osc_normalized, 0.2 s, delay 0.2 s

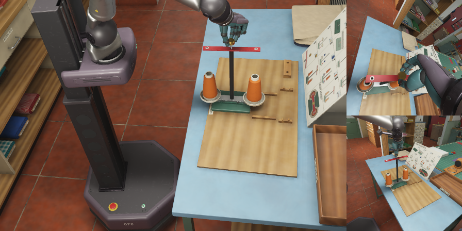R 529 -92 315, 0 0 -100, 60 80 0, 21, tips 15 27 124, 24 63 125, 6 63 125, -10 42 56, -22 42 51. Base. Camera 465 -1248 1186, -10 68 -73, 99 3 -11

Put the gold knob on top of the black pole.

[-0.002, -0.002, -0.005, 0.000, 0.000, 0.000, 0.86, 0.000, 0.000, 0.000, 0.000, 0.000, 0.000, 0.000, 0.000, 0.000, 0.000, 0.000, 0.000, 0.000, 0.000, 0.000, 0.000, 0.000, 0.000]
